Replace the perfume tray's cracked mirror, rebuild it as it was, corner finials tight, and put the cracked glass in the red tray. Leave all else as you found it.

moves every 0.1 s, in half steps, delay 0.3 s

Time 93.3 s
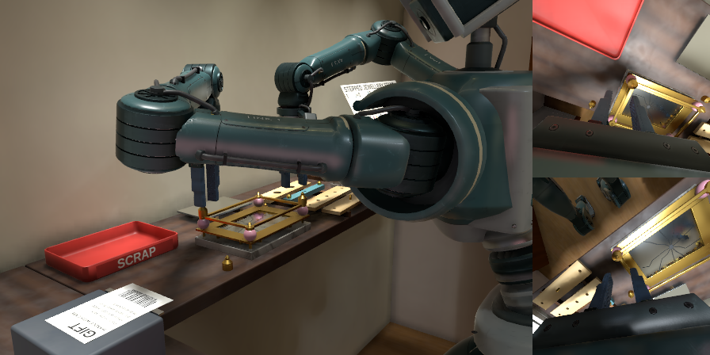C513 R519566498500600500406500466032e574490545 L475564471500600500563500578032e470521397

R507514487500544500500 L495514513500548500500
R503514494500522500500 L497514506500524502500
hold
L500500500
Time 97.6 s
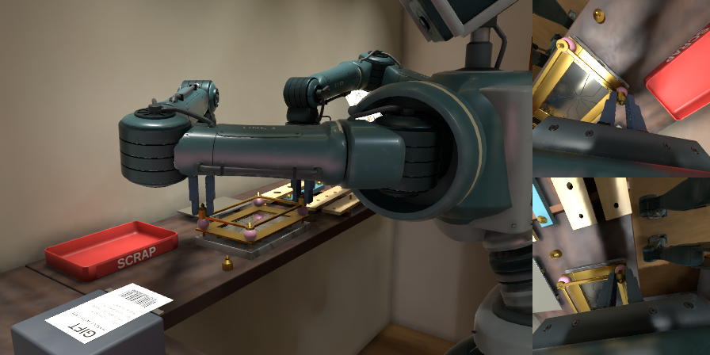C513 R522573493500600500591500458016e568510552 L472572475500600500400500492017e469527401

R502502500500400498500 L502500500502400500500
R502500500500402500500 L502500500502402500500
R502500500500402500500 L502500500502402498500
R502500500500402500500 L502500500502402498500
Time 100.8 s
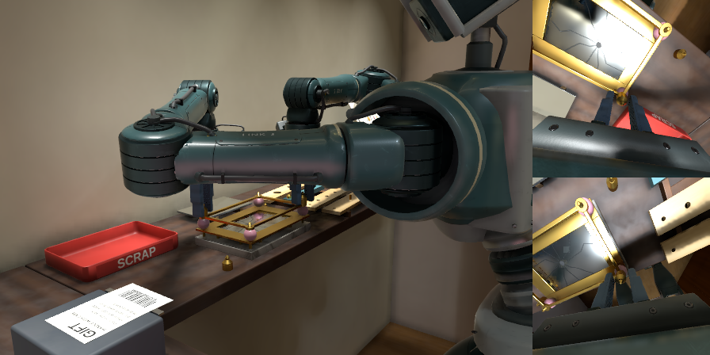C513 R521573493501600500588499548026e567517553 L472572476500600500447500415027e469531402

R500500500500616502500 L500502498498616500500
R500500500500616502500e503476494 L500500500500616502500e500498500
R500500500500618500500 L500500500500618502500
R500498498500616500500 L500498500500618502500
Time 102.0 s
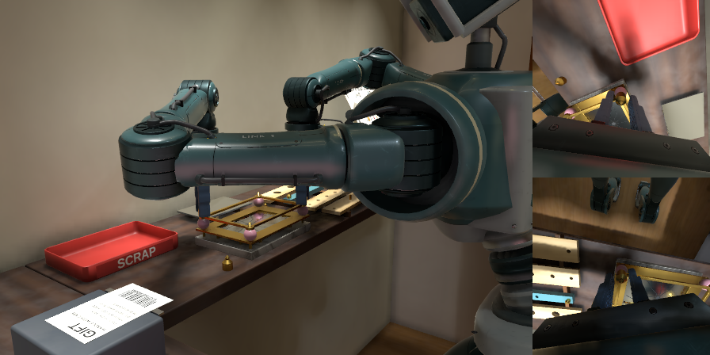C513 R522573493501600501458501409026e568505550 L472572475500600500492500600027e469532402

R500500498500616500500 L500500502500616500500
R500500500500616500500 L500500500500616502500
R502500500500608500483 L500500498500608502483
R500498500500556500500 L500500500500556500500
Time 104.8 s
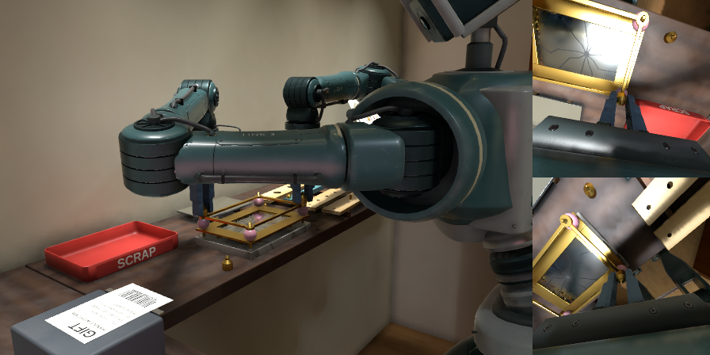C513 R521573493500600501581500559016e567518553 L473572475500600500459500409017e469530402

R502502502500382498500e498512500 L500502502502382500500e500494498
R502502502500384498500 L500502502502384500500
R500502502500392498500 L500502502502392500500
R500502502500430498500 L500502502502430500500
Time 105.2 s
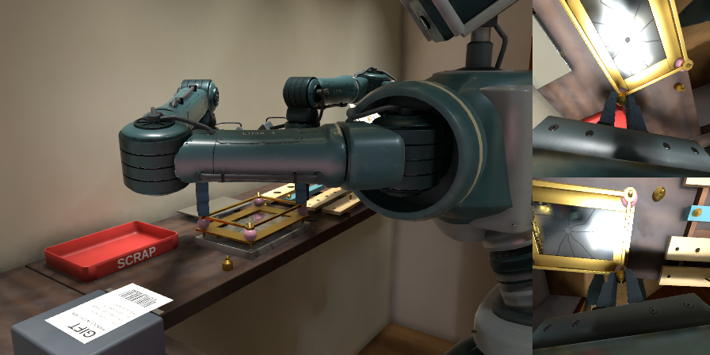C513 R521573493500600500509500600016e566521553 L473572475500600500540500408017e469529402

hold
R500504502500496500500
L500502502500500500500
hold
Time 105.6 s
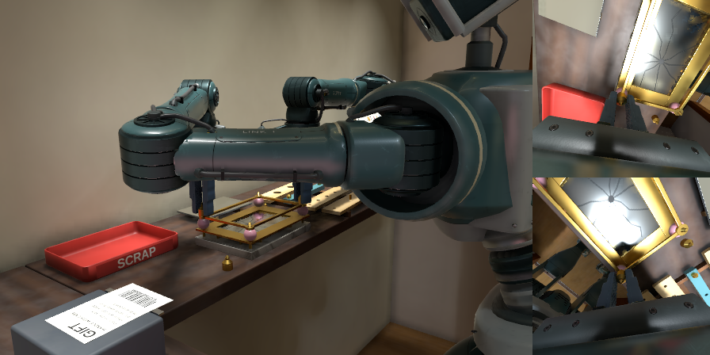C513 R521573493500600500450500586016e566522553 L473572475500600500586500449017e469529402

R500500500500500500500
hold
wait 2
R500502502500518500510 L500502502500516500510
R500502502500538500500 L500502502500536500509
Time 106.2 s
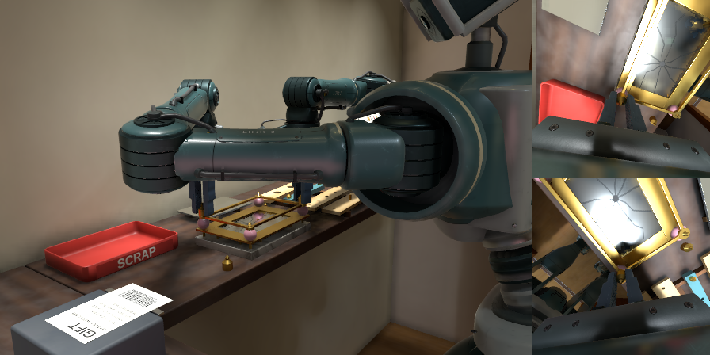C513 R521573493500600500449500586016e566522553 L473572475500600500586500450017e469529402

R500502502500570500500 L500500502500570500500
R500500500500598500500 L500498500500600500500
R500500500500614500500 L500500498500614500500
R500500500500616500500 L500502498500616500500e500500500
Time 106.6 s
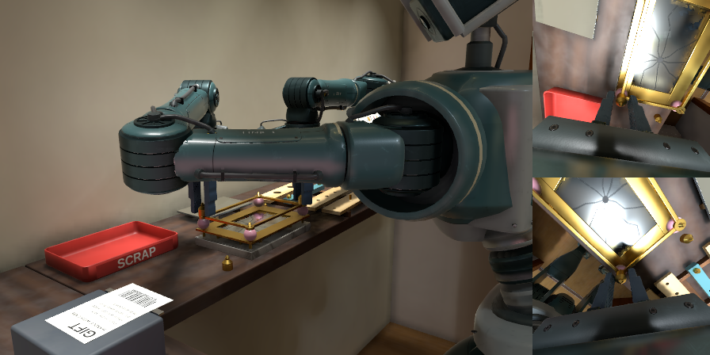C513 R521573493501600500473500596026e566522554 L473572476500600500571500430026e469530402

R500500500500616500500 L500500500500616502500
R500500500500616500500 L500500500500616502500
R500500500502616500500 L500500500498616502500
R500500500502616500500e504478498 L498500500498616500500
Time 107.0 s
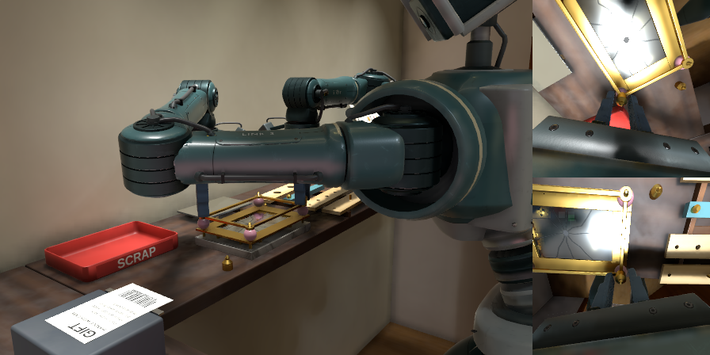C513 R521573493501600500553500585026e566519554 L473572476500600501496501400026e469530402

R500500498500616502500 L500500500500618500500e500498502
R500498500500616502500 L500500500500616500500
R500498500500618502500 L500498500500618502500
R500500500500616500500 L500500500500616502500
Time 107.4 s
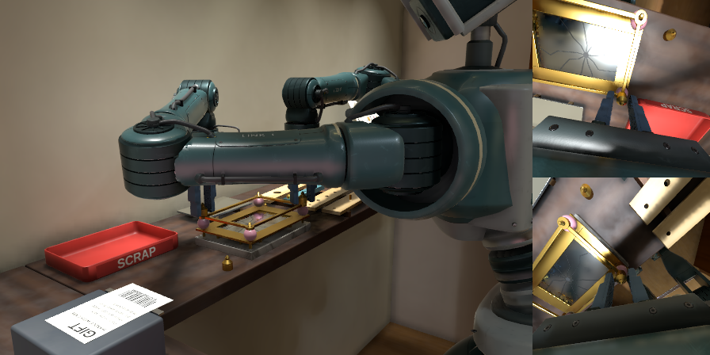C513 R521573493501600500598499519026e567516553 L472572476501600500424501435026e469531402

R500502500500616500500 L500500500500616502500e500500500
R500500500500618500500 L500502500498616502500
R500500500500618500500 L500500500498618502500
R500500500500616500500 L500500500498618500500
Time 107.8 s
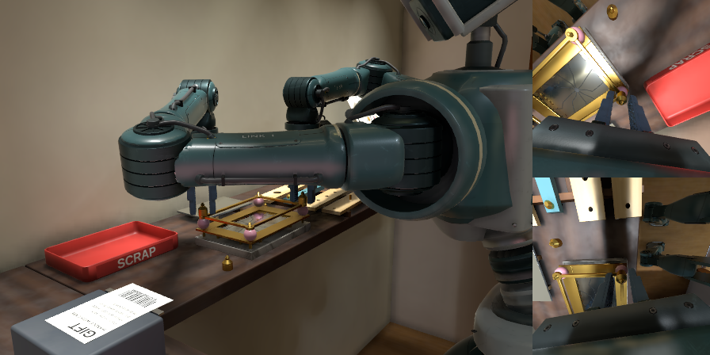C513 R521573493501600500580500440026e567513553 L472572476500600501401500513026e469531402

R500500500500616502500 L500500500500618500500e500496498
R500500500500616502500 L500500500500616502500
R500500500500616500500 L500500500500614502500
R500498500500618500500e503472490 L500500500500616500500
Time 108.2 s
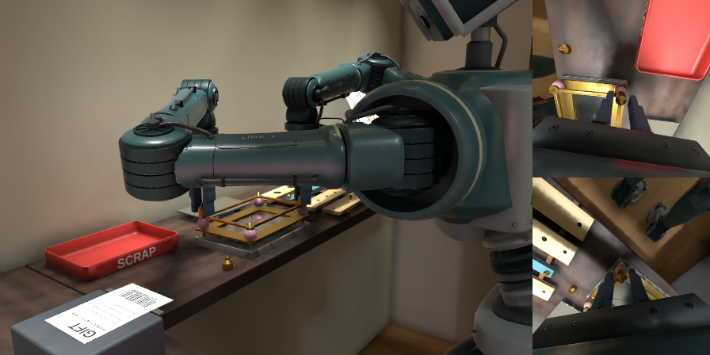C513 R521573493500600500508500400026e568509552 L473572476501600500444500583026e469531402

R500500500500616500500 L500500500500616500500
R500500500500616500500 L500500500500616502500
R500500498500618500500 L500502500500618502500
R500500498500618500500 L500500500500618502500e500496500
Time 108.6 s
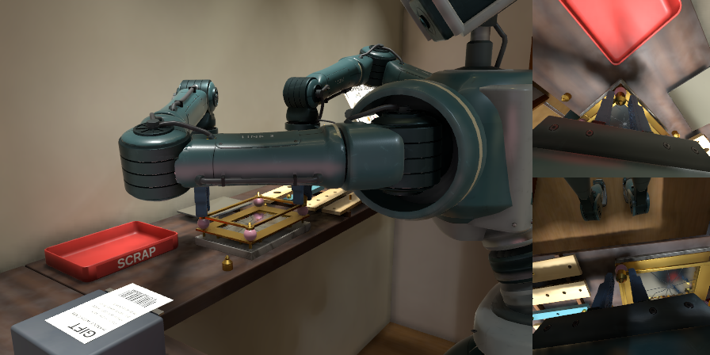C513 R521573493500600500432500427026e569504550 L472572476501600501523499597026e469532402

R500498500500614500500 L500500500500616502500
R500500500500606500483e504470485 L500498500500606502484
R500500500500556500500 L500500500498556500500
R500500500500492500500 L500500500500494500500
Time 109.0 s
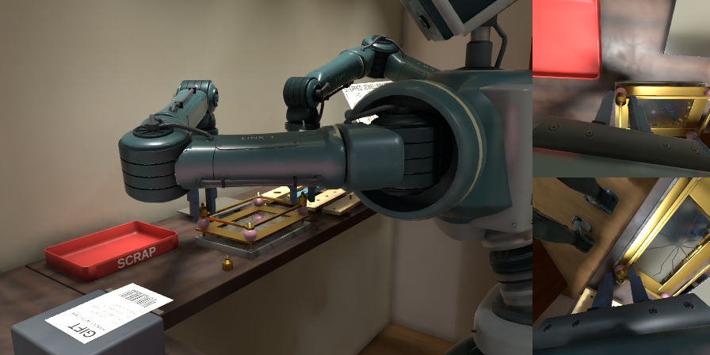C513 R521573493500600500400500501026e570499548 L472572476500600501588500548026e469532402

R500500500500436500500 L500500500500436500500
R500500500500402500500 L500500500500400498500
R500500500500386500500e497520508 L500500500500386498500e500496500
R500500500500384498500 L500500500502384500500
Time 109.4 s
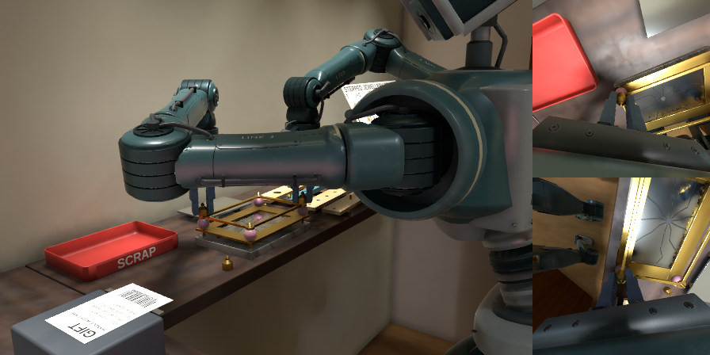C513 R522573493500600500400500507016e570498548 L472572475500600500590500543017e469532402

R500500500500382498500 L502502500502384500500
R500500500500384500500 L502502502502384498500
R500500500500384500500 L502502502500384498500e498496500
R500500500500384500500 L502502502502384498500
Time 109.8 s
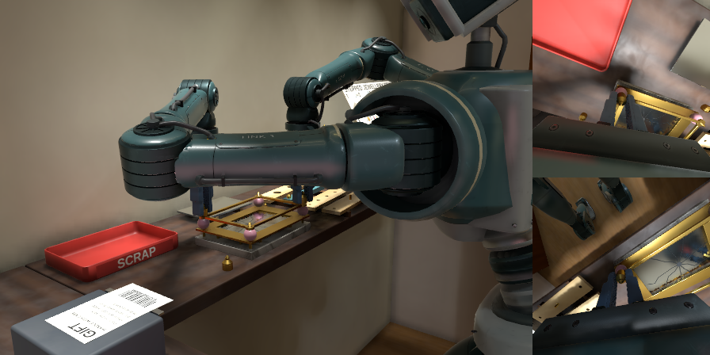C513 R522573493501600500427501432016e569503550 L472572475500600500530500595017e469532402

R500500500500382500500 L502502502502382498500
R500500500500382498500 L502502502502382498500
R500500500500384498500 L500502502502384498500e498496502
R500500500500384500500 L500502502502384498500
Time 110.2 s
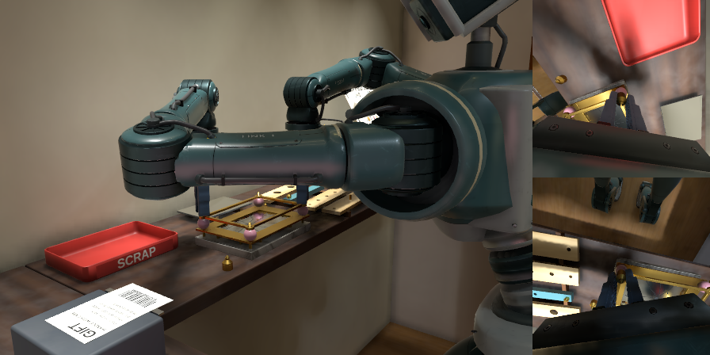C513 R522573493500600500502500400016e568508552 L472572475500600500449500586017e469531402

R500502500498384500500 L500502502502384498500
R500502500498384498500 L500502502500384498500
R500502500500384498500 L500502502500384500500e498496502
R500502500500382498500 L500502502502382500500
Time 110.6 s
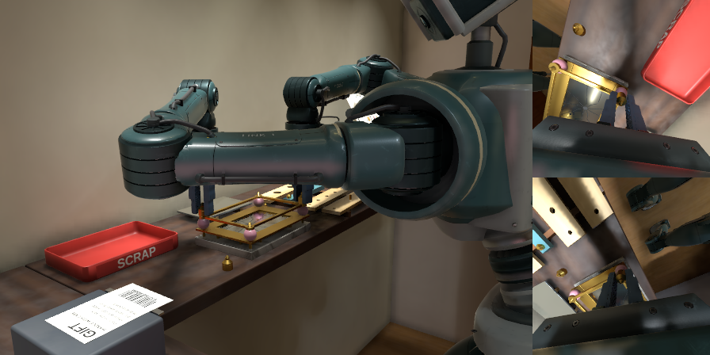C513 R521573493500600501575500434016e567513553 L472572475500600500402500521017e469531402

R500502500500384498500 L500502502502384500500
R500502500500384498500e498512500 L500502502502384498500e500496500
R500502500500384498500 L500502502502384498500
R500502500500382498500 L498502502502382498500
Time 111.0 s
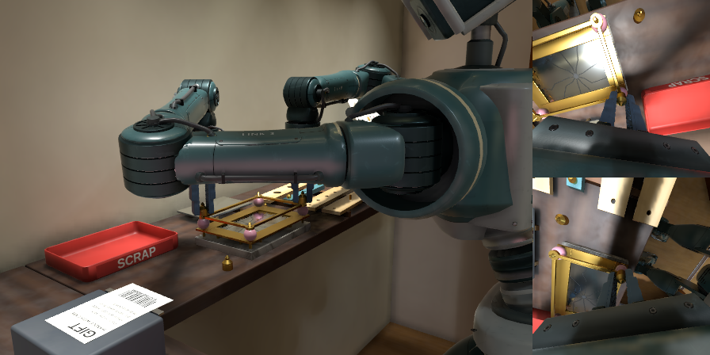C513 R521573493500600501599500511016e567517553 L473572475500600500419500441017e469531402

R500502500500384498500 L498502502502384498500
R500502500500384498500e498510500 L498502502502384498500e500496498
R500502502500384498500 L498502502502384500500
R502502502500382498500 L498502502502382500500
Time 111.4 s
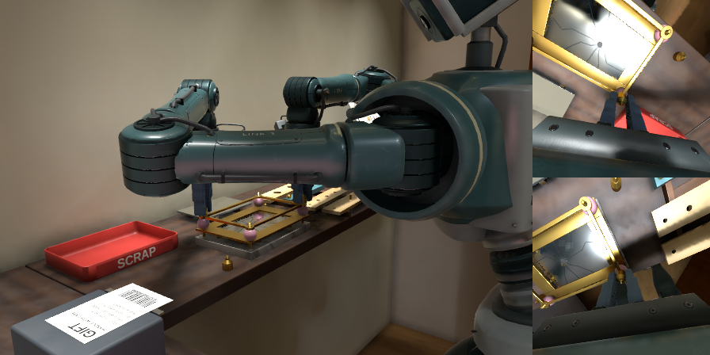C513 R521573493500600500558500581016e566519553 L473572475500600500489500401017e469530402

R502502502500382498500 L498502502502382500500
R502502502500390498500 L498502500502390500500e500498500
R500502502500430498500 L498502500500430500500
L500502500500470500500
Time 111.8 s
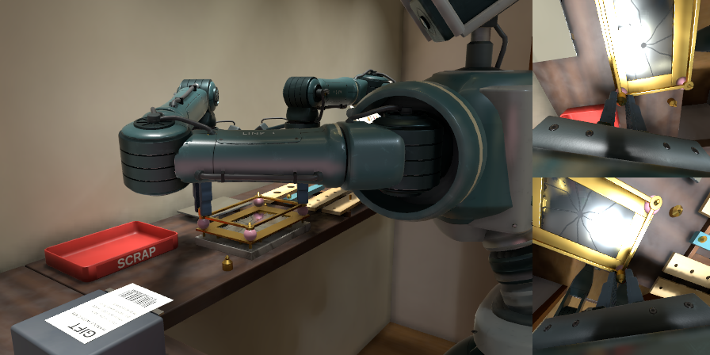C513 R521573493500600500478500598016e566522554 L473572475500600500567500425017e469530402

hold
R500502502500500500500
hold
hold
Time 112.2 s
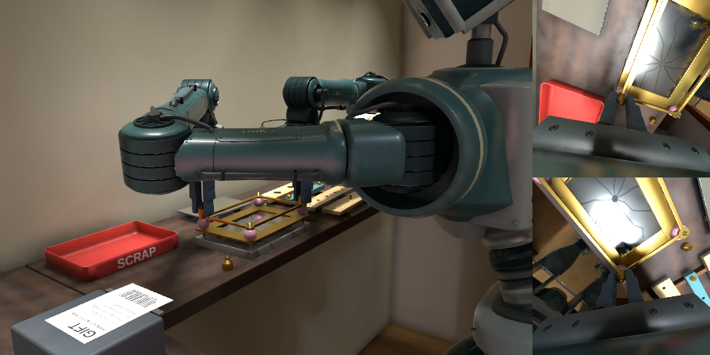C513 R521573493500600500449500586016e566522554 L473572475500600500587500450017e469529402

R500502502500516500510 L500502500500518500510
R500502502500536500500 L500500500500538500500
R500500500500566500500 L500500500500566500500
R500498500500592500500 L500498500500590502500
R500500500500604500500 L500500500500604502500e502496498
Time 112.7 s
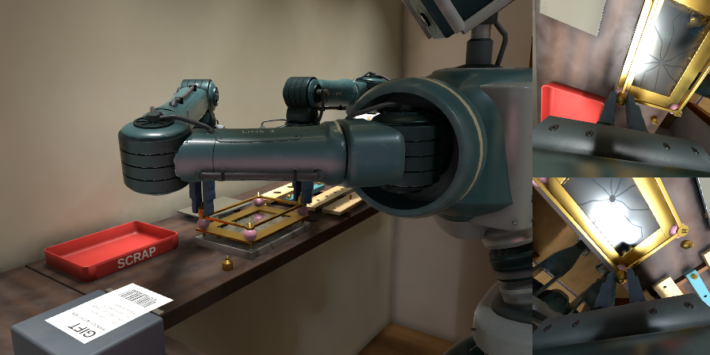C513 R521573493500600500455500590024e566522554 L473572475500600500583500444022e469530402

R500500500500606500500e502486498 L500500500500606500500
R500500500500606500500 L498500500498606500500
R500498500500606500500 L500498500500606502500
R500502500500606500500 L500502500500606502500
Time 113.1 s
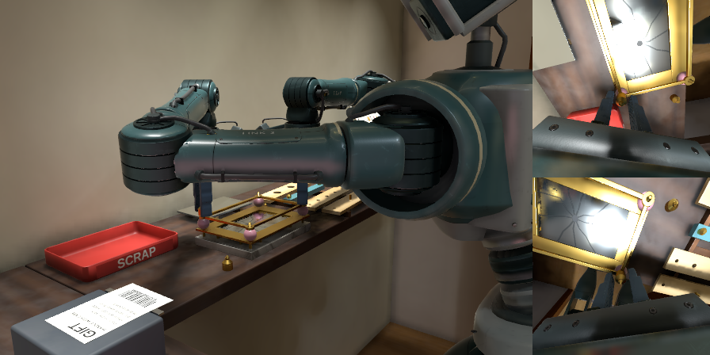C513 R521573493501600500528500596026e566521554 L473572475500600500523500403027e469529401

R500500500502606500500 L500500500500606500500
R500500498500606500500 L500500500498606500500
R500500500500606502500 L500500500498606500500
R500500500500604502500e504480498 L500500500500606502500
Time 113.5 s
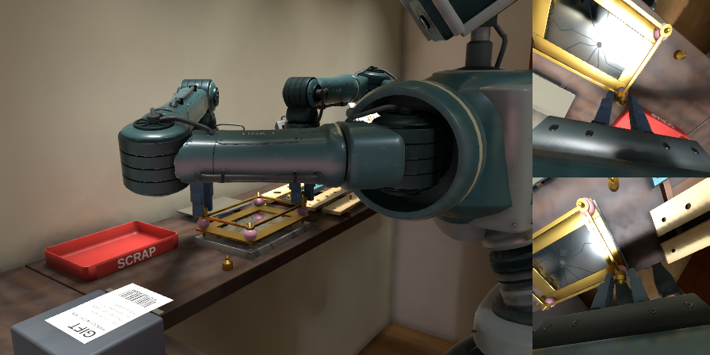C513 R521573493501600500586499550026e567518553 L472572475500600501450501414027e469530401

R500498500500606500500 L500500500500606502500e500498502
R500498500500606500500 L500500500500606502500
R500500500500606500500 L500500502498606500500
R500502500500606500500 L500502500498606500500
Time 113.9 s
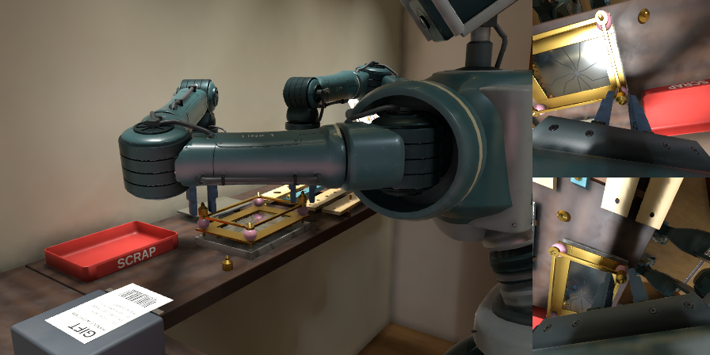C513 R521573493500600500597500477026e567515553 L472572475500600501404500472027e469531402

R500500500500606500500 L500500500500606502500e500498500
R500500500500606500500 L500500500500606502500
R500500500500606500500 L500500500500606502500
R500500500500606500500 L500500500498606500500
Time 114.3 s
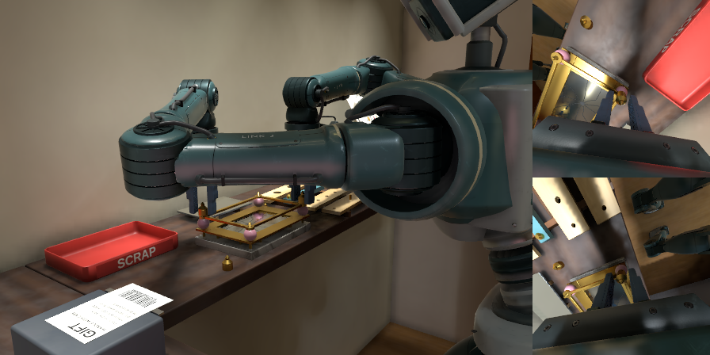C513 R521573493501600500555500417026e568512552 L472572476500600500411500546027e469531402

R500500500502596500483 L500500498498596500483
R500500500502548500500 L500500500500548500500
R500498500500490500500 L500500500502490500500e500494496
R500500500500440500500 L498500502502440500500
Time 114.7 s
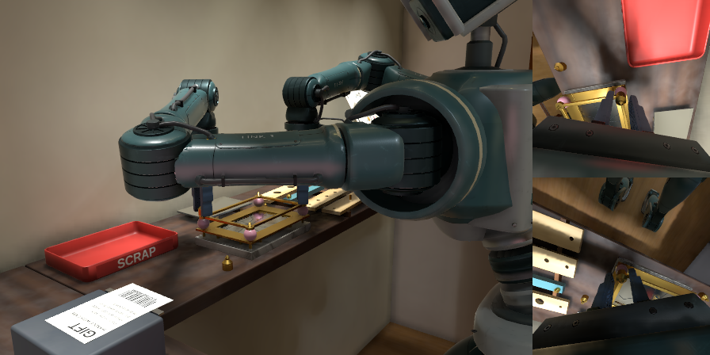C513 R522573493501600500484500401025e568508552 L473572476500600500465500594025e469532402

R500500500500410500500e500510504 L498500500500410500500
R500500500500396500500 L500500500500396500500
R500500500500394500500e500510504 L500500500500392500500e500496500
R500500500500394500500 L500500500500394500500
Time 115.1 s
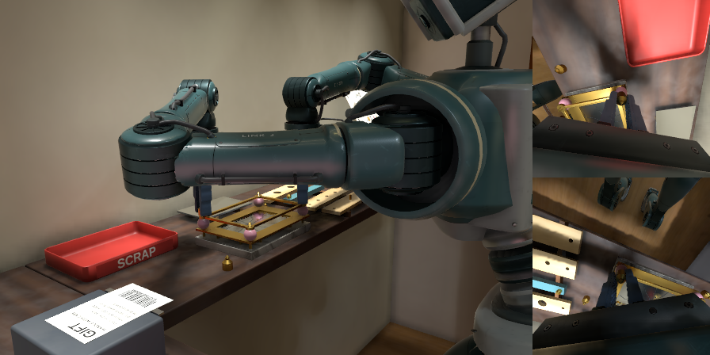C513 R521573493501600501506501400016e568509552 L473572475500600500447500585017e469531402

R500500502500394498500 L500500500502394500500
R500500502500394498500 L500500500502394500500
R500500502500394498500 L500500500502394498500e500496498
R500500502500394498500 L500500500500394498500
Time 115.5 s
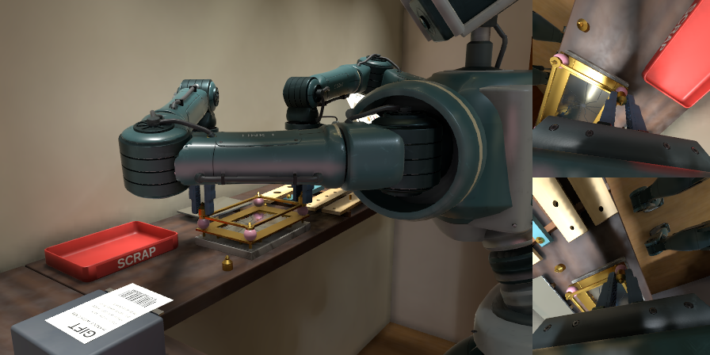C513 R521573493500600501579500439016e567512552 L472572475500600500401500515017e469531402

R500500502500396498500 L500500500500394498500
R500500502500394498500 L500500500500392498500
R500500502500394498500e498510498 L500500500502394498500e500496498
R500500502500394498500 L500500500502394500500
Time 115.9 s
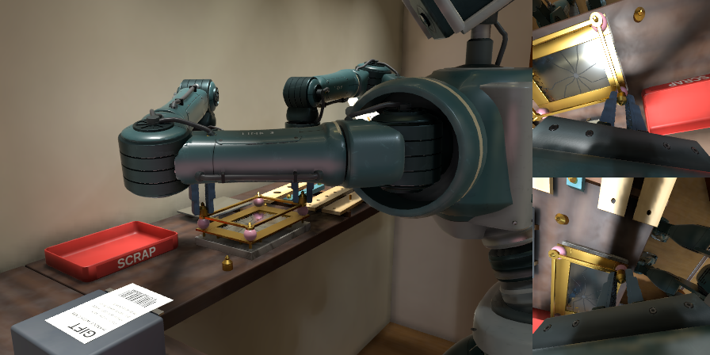C513 R521573493500600501599500510016e567516553 L472572475500600500418500443017e469531402

R500500502500394498500 L500500502502394500500
R500500502500392500500 L500500502502392498500
R500502500500392500500e500508502 L500500502502392498500e500496498
R500502500500394500500 L500500500502394498500
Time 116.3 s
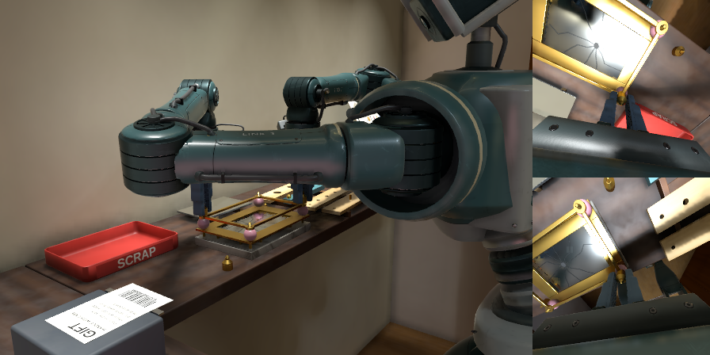C513 R521573493501600500566499576016e567518553 L472572475500600500480500402017e469530402

R500502500500394498500 L500500500500396500500
R500502500500394498500 L500500502500394500500
R500500500500402500500 L500500502500402500500e500494502
R500498500500436500500 L500498502502436500500
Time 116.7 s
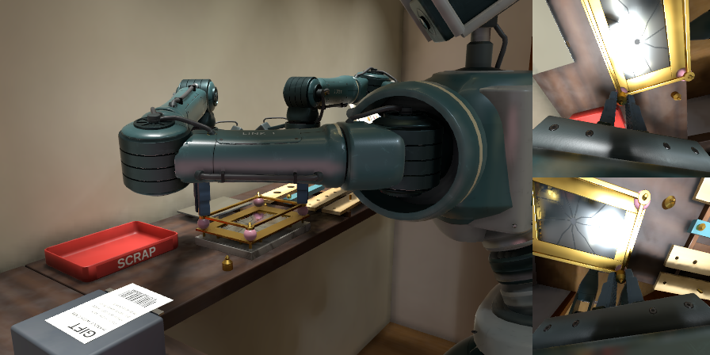C513 R521573493500600500494500600016e566521554 L472572475500600500554500416017e469530402

R500496500 L500496502502474500500
hold
hold
hold
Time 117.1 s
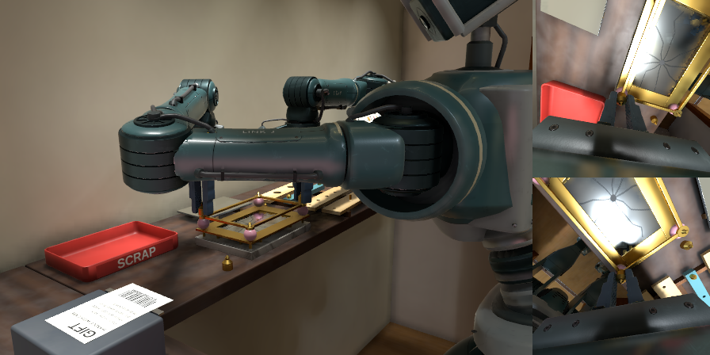C513 R521572493501600500450500586016e566522554 L472571475500600500586500450017e469529402

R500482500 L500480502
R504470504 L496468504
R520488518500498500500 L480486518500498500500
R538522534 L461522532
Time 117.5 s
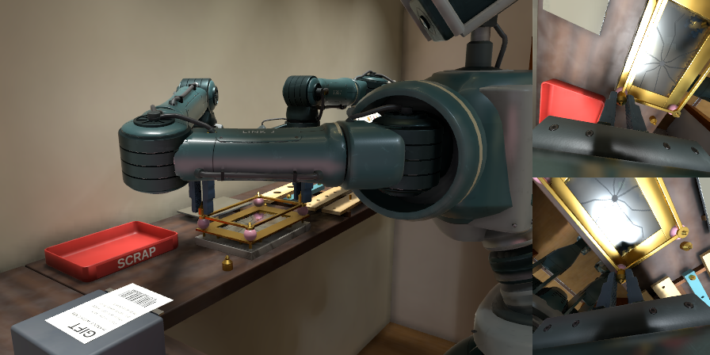C513 R521571493501600500450500587016e566521553 L472570475500600500586500450017e469529402

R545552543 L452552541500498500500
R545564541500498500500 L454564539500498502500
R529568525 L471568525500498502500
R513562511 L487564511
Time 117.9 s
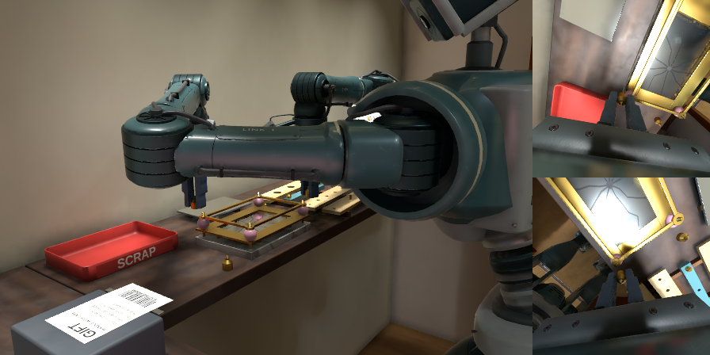C513 R528574499500600500449500586017e573523559 L466572481501600500587499451017e469530407

R502548502 L496550502
R500530502 L498532500
R500514500 L500514500
hold
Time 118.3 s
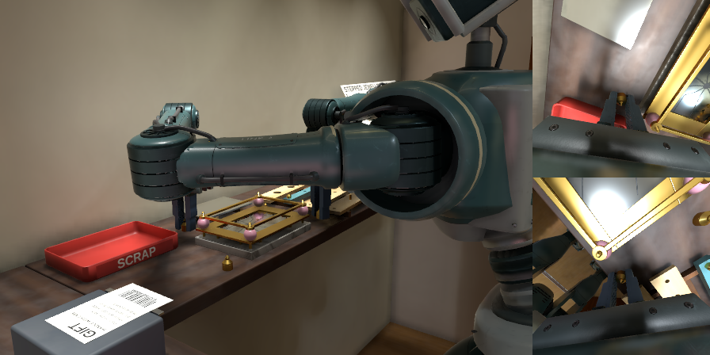C513 R532586502500600500448500585016e577530562 L462585485500600500588500452017e469535410

hold
R500500500
hold
hold
hold
R500500500500500500515 L500502500500500500515
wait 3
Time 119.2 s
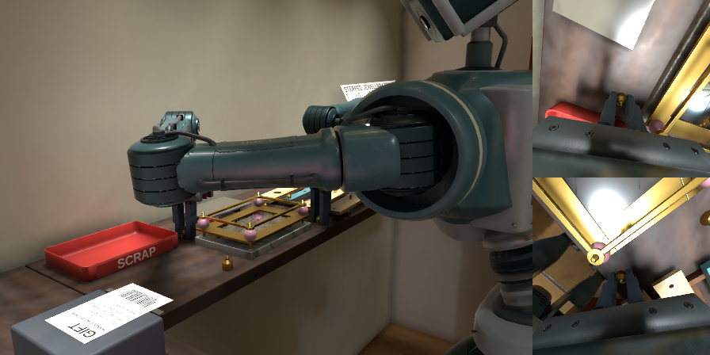C513 R532587502500600500448500586016e577531562 L462587485500600500588500452017e469536410

R500494500 L500492500
R500476500 L500474500
R504458504 L500452500
R514448515 L502434500500502500500
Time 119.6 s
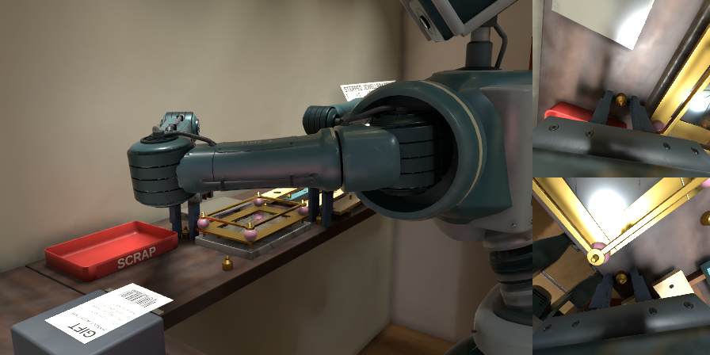C513 R532587502500600500448500586031e577531562 L462587485500600500588500452032e469536410

R521454524500500500504 L510432499500518500494
R521472528 L528444495500556500500
R519490524 L545462491500590500500
L551478490498606500500e499490494
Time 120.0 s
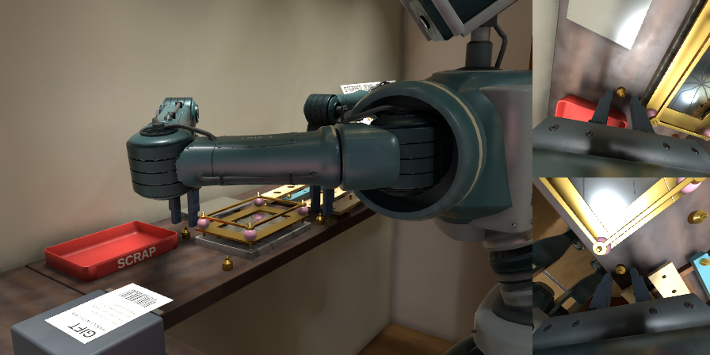C513 R533579504500600500448500586031e580527564 L462576485500600500587500450032e469531411

R502500504e504496502 L555488490498610500500e499490494
L555492490500612500500e500496496
Re500498498 L555494488500612500500e499500494
L555492490500612500500
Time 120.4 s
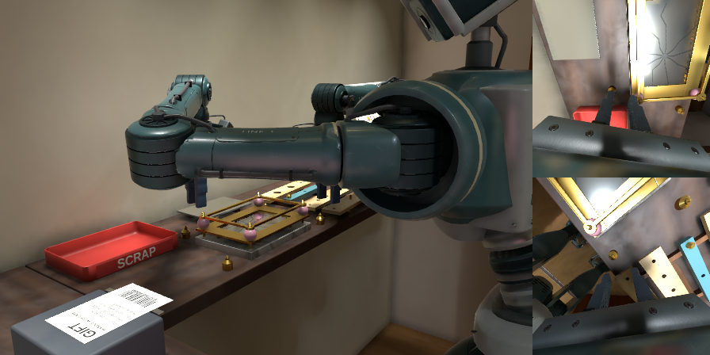C513 R536576508500600500448500586035e584525566 L471569483500600500540500409026e469529409

L555494490498612500500
L555490490498612500500
L555492490498610502500
L555492490500610500500e500484502
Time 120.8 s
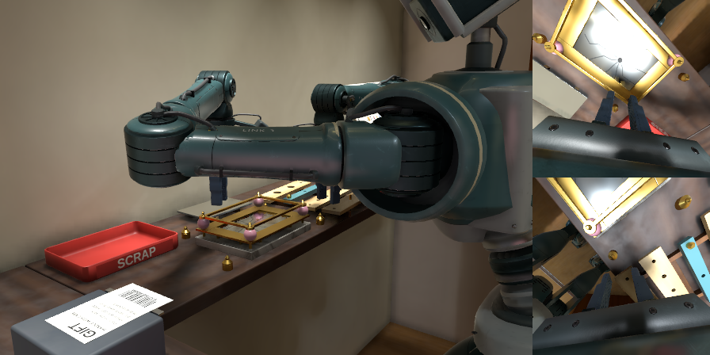C513 R536577508500600500448500586035e584525566 L483568481500600501462501408026e469529409

L555492490500612500500e500476500
Re498506500 L555492488500612500500e503480508
L555494490498610500500
L551494490498606500500
